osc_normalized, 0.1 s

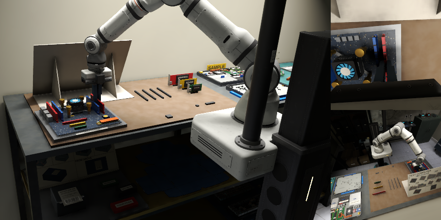R 528 412 926, 1 0 -100, 6 -100 0, 5. Base. Camera -696 832 1430, 78 -48 -39, -50 -86 6

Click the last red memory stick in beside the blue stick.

[-0.001, 0.000, -0.027, 0.000, 0.000, 0.000, 1.00, 0.000, 0.000, 0.000]
